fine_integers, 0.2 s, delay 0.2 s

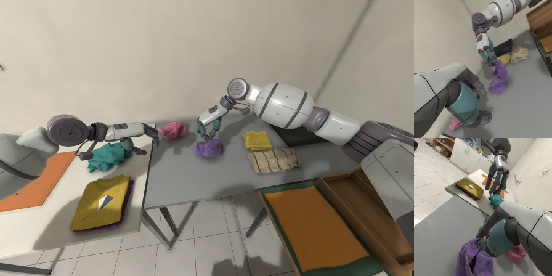R 701 -106 973, 0 7 -100, 0 100 7, 0, tips 22 48 153, 33 66 155, 7 64 154. L 658 157 994, 16 -27 -95, -47 82 -31, 40, tips 21 -28 153, 30 -88 155, 6 -88 154. Base. Head -10 42. Camera 213 -14 1415, 73 -13 -67, -17 -98 0
70115,-10581,97294,64,31376,1047,0,2230,4829,15328,3256,6564,15494,660,6426,15371,65797,15711,99401,-7820,29141,-4670,3981,2149,-2815,15320,2962,-8838,15465,590,-8835,15431,0,0,0,-1747,7344

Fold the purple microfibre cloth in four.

65647,-10565,93581,-68,31385,870,0,2540,8366,13679,2822,4255,14403,698,5358,14791,65785,15696,99393,-7821,29137,-4659,4049,2143,-2803,15321,3001,-8767,15489,572,-8791,15494,-5,0,-1,-1757,7346
